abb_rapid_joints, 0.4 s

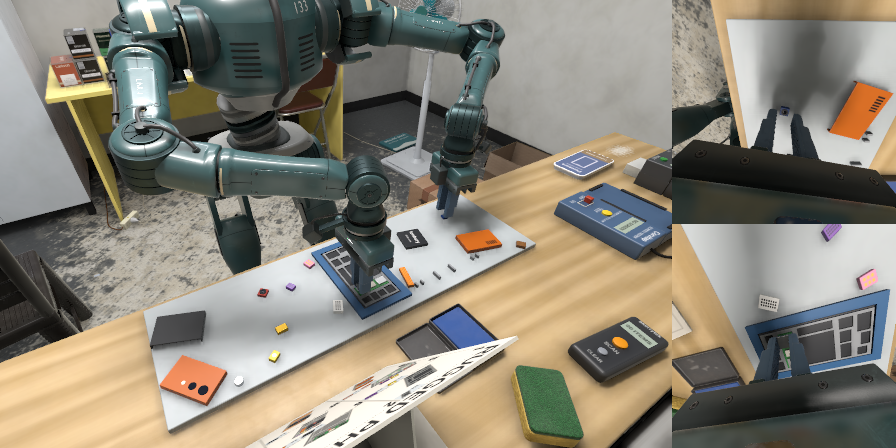R joints 74 14 -90 77 -104 83 -24, 492 -27 45, 0 0 -100, -100 4 0, 15. L joints 74 61 -96 113 75 -75 131, 394 269 40, 0 0 -100, 98 -22 0, 21. Torso joints 404. Base. Camera 869 -296 533, -68 40 -61, 51 86 -1
T_ROB_R: MoveAbsJ [74.3,14.1,-90.4,77.1,-104.0,82.6,-23.8], vmax, fine, tool0;
T_ROB_R: g_MoveTo 15.1;
T_ROB_L: MoveAbsJ [74.1,61.2,-96.1,112.8,74.9,-74.7,131.3], vmax, fine, tool0;
T_ROB_L: g_MoveTo 21.2;
Set_torso [404.3];
Set_base [0.0,0.0,0.0];

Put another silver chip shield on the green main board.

T_ROB_R: MoveAbsJ [73.9,13.0,-90.8,76.4,-104.4,82.1,-25.2], vmax, fine, tool0;
T_ROB_R: g_MoveTo 9.2;
